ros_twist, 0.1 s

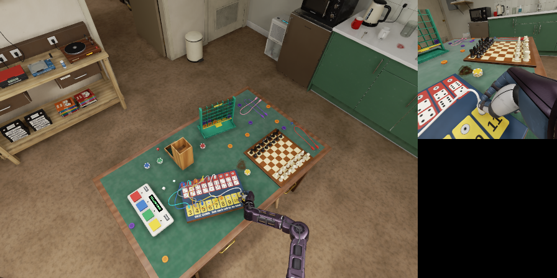R 643 -314 77, 70 17 -70, 24 -97 0, 0, tips 13 32 104, 14 44 105, 5 36 59, -9 35 52, -18 34 47. Base. Camera 205 139 1472, 52 -26 -81, -44 -90 0

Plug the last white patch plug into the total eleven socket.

twist: {linear: {x: -0.072, y: -0.023, z: 0.173}, angular: {x: 0.00, y: 0.00, z: 0.00}}
gripper: {position: 0.012}
thumb: {thumb_x: 0.000, thumb_y: 0.000, thumb_z: 0.000}
index: {index_x: -0.002, index_y: 0.017, index_z: -0.001}
middle: {middle_x: 0.000, middle_y: 0.000, middle_z: 0.000}
ring: {ring_x: 0.000, ring_y: 0.000, ring_z: 0.000}
little: {little_x: 0.000, little_y: 0.000, little_z: 0.000}
cmd_vel: {linear: {x: 0.000, y: 0.000}, angular: {z: 0.00}}
